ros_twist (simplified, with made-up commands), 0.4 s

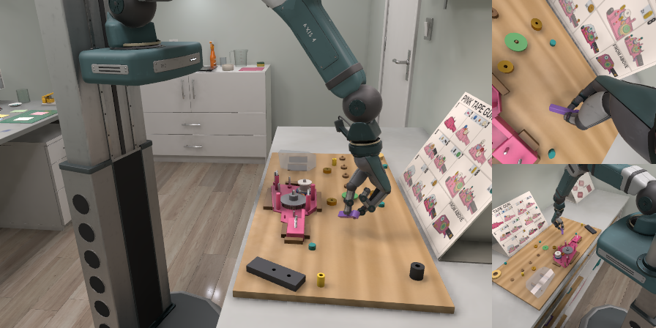R 632 -45 75, -42 -27 -87, 80 34 -50, 0, tips 16 37 123, 17 56 125, 7 45 63. Base. Camera 771 -843 493, -41 84 -36, 90 43 -3

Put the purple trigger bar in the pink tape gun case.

twist: {linear: {x: -0.098, y: 0.017, z: 0.008}, angular: {x: 0.00, y: 0.53, z: 1.12}}
gripper: {position: 0.000}
thumb: {thumb_x: 0.000, thumb_y: 0.000, thumb_z: 0.000}
index: {index_x: 0.000, index_y: 0.000, index_z: 0.000}
middle: {middle_x: 0.000, middle_y: 0.000, middle_z: 0.000}
cmd_vel: {linear: {x: 0.000, y: 0.000}, angular: {z: 0.000}}
